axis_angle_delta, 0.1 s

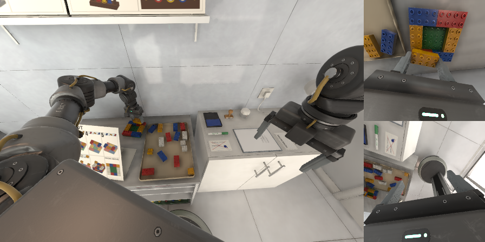R 381 -145 404, 0 0 -100, -51 -86 0, 110. L 547 553 70, 0 -1 -100, -10 100 -1, 62. Base. Camera 123 32 693, 63 27 -73, 39 -92 0

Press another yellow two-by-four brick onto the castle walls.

right position: 0.0 0.0 0.0
left position: 0.2 2.3 -0.1; rotation: 0.08 -0.03 1.00 8.0; gripper: 5.1
